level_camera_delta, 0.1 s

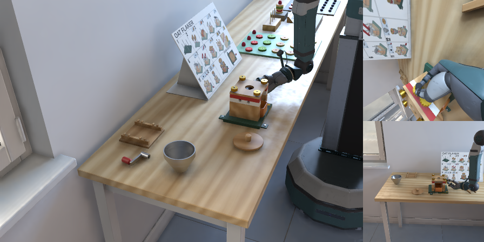R 240 767 1414, -75 -31 -58, -46 88 11, 3, tips 16 34 123, 16 58 125, 7 45 63. Base. Camera 849, -3 54 84, 100 5 0

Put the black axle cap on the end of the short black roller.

R498499498500500500497t504533484i506469484m500500500 B500500500
